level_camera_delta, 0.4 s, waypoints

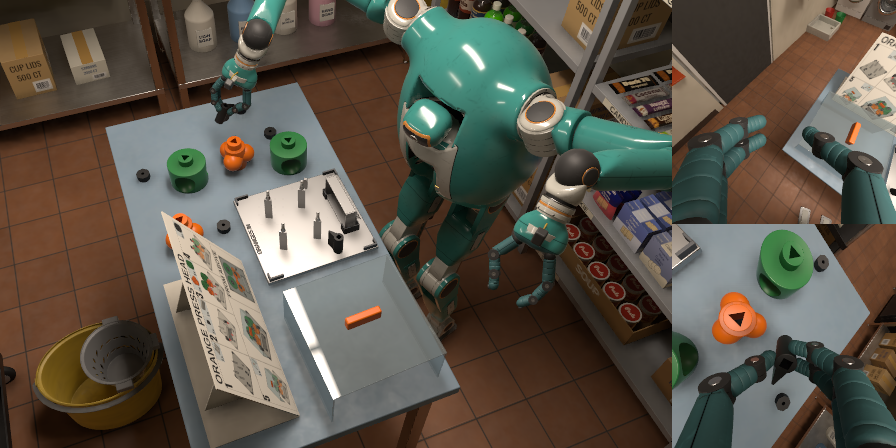R -250 1228 1317, -40 91 -12, -88 -35 34, 13, tips 0 -16 145, 12 13 145, -12 16 146. L 337 997 624, -39 74 -55, -82 -1 57, 39, tips 0 29 146, 12 -27 147, -12 -27 147. Base. Camera 1376, 3 79 61, 100 -3 0

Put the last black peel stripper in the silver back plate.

R545481466464550501487t500513494i500492497m500487495 L500500500500500500501t500500500i500500500m500500500
